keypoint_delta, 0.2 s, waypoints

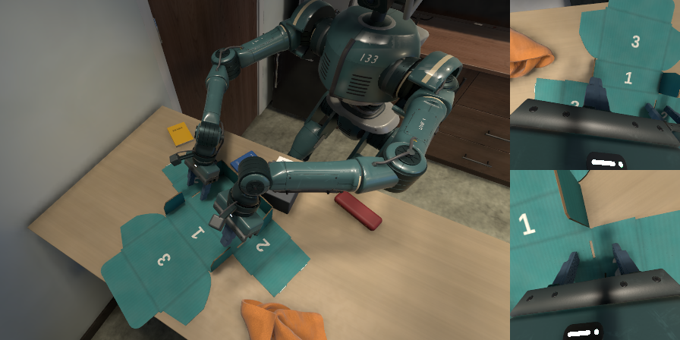R -193 717 446, -29 92 -26, -67 0 74, 62. L -76 612 237, -33 90 -27, -64 -1 77, 0. Base. Camera 734, -1 81 59, 100 1 0

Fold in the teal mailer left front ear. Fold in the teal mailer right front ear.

R500524503500499498500500498 L475521471468478482472478474 B500500500
